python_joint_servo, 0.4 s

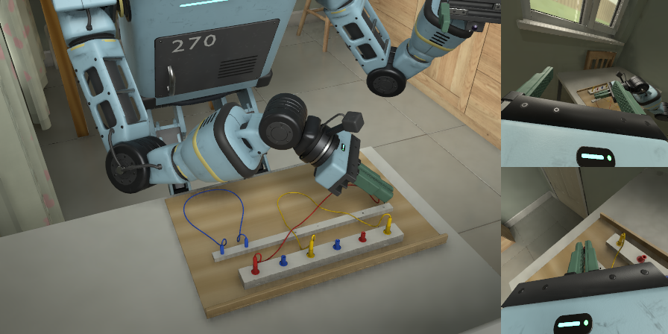R joints 66 -3 -46 99 -154 66 0, 535 150 810, 45 69 -56, 83 -55 -1, 5. L joints 35 30 46 134 -88 75 -20, 437 369 1022, 81 -59 -7, -59 -81 2, 110. Torso joints 323. Camera 1063 -271 1354, -75 26 -61, 35 94 -2
right.servo_j([1.144, -0.045, -0.805, 1.721, -2.686, 1.149, -0.004])
right.gripper.move(0.005)
left.servo_j([0.613, 0.517, 0.796, 2.339, -1.539, 1.314, -0.354])
left.gripper.move(0.110)
torso.move(0.323)

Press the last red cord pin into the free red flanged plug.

right.servo_j([1.179, -0.005, -0.734, 1.777, -2.699, 1.222, 0.052])
right.gripper.move(0.000)
